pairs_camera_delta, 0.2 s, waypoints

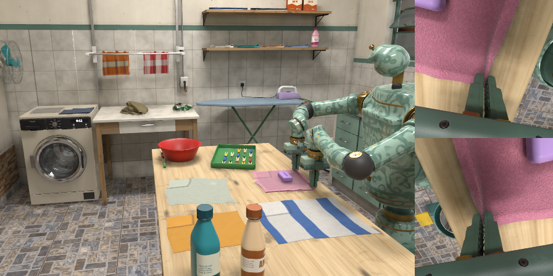R 418 140 1664, 1 97 26, -99 4 -13, 4. L 442 192 1465, 0 97 25, 99 -3 13, 4. Base. Camera 1447, 0 -97 -26

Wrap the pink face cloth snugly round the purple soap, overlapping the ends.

R: position x=-6 y=-11 z=-3 rotation rx=+0.0 ry=+0.2 rz=-0.8 grip=-4 | L: position x=-6 y=-12 z=-4 rotation rx=+0.0 ry=+0.2 rz=-0.8 grip=+2
